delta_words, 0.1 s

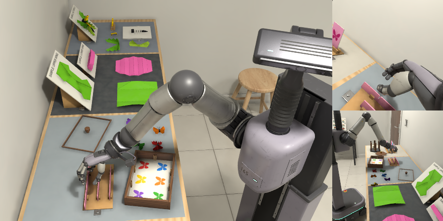R -226 879 726, -25 91 -34, -93 -32 -17, 22, tips 13 21 105, 20 56 105, 5 56 106, -9 34 55. Base. Camera 982, 2 62 78, 100 -3 0

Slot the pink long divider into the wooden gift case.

R left 22 down 7 away 29 tipaway 10 cw 5 tipright 1 close 6t500504500i500497500m500498500r500500500 B500500500
